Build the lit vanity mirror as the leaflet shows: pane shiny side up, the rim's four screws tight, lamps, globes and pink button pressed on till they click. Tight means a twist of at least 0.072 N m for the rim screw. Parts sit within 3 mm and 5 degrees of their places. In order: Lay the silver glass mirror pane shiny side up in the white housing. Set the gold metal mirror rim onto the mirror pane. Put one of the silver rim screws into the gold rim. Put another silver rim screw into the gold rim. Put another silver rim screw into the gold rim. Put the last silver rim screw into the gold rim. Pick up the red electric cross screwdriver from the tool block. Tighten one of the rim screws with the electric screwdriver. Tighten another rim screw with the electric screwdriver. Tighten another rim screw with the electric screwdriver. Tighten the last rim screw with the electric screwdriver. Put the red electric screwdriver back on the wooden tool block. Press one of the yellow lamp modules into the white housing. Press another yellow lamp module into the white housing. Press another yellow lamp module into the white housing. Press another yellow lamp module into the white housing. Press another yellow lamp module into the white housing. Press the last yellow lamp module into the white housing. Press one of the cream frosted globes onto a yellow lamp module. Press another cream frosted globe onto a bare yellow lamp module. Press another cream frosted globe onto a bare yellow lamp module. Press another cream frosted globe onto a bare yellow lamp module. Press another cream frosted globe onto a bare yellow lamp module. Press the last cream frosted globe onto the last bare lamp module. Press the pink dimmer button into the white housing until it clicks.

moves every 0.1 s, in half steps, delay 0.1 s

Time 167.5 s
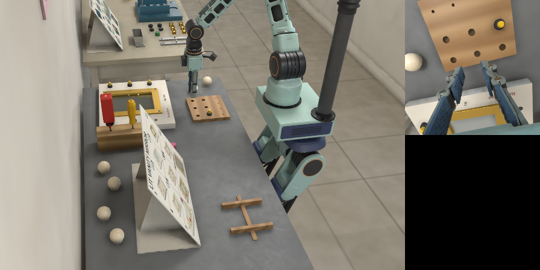C537 R506761661499600501521501402034e569629668

R573502440e532468460
R564508447e522474463
R542518464
R519526483
R505520495498498498500
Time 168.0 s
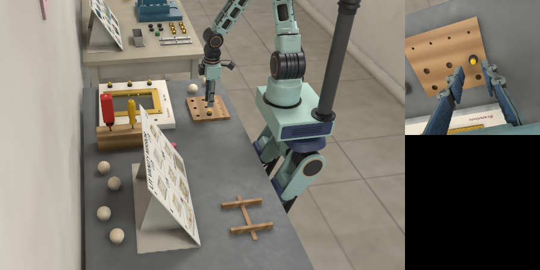C537 R521765650500600500521500402034e572624660

hold
hold
hold
hold
hold
R502516500
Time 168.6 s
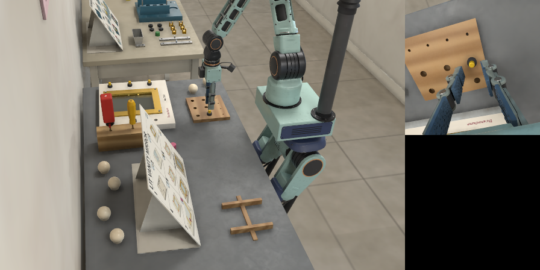C537 R521766649500600500521500402034e572625661

R502530502
R500536500
R498534500
R500528500
R500522500
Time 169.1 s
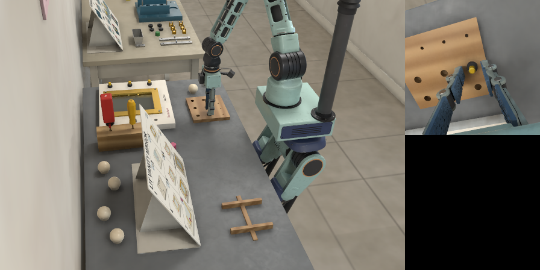C537 R521774649501600500521500402034e564629664

R500512500
hold
R500500500
R500500500500500502465
hold
